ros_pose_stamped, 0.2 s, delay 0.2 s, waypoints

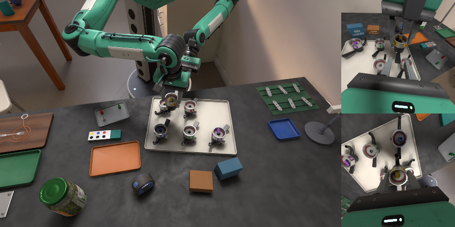R 593 -504 141, -2 4 -100, -88 -47 0, 49. L 561 -422 131, 31 -81 -50, -93 -37 0, 34. Camera 902 -853 655, -41 46 -79, 74 67 0
right_pose: {position: {x: 0.5928, y: -0.5035, z: 0.1412}, orientation: {x: -0.858, y: 0.513, z: 0.018, w: 0.011}}
right_gripper: {position: 0.0493}
left_pose: {position: {x: 0.5607, y: -0.4224, z: 0.1307}, orientation: {x: 0.717, y: -0.487, z: 0.412, w: 0.283}}
left_gripper: {position: 0.0344}

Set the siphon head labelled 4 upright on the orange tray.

right_pose: {position: {x: 0.5913, y: -0.5318, z: 0.1412}, orientation: {x: -0.859, y: 0.512, z: 0.015, w: 0.010}}
right_gripper: {position: 0.0395}
left_pose: {position: {x: 0.5520, y: -0.4007, z: 0.1487}, orientation: {x: 0.713, y: -0.491, z: 0.411, w: 0.287}}
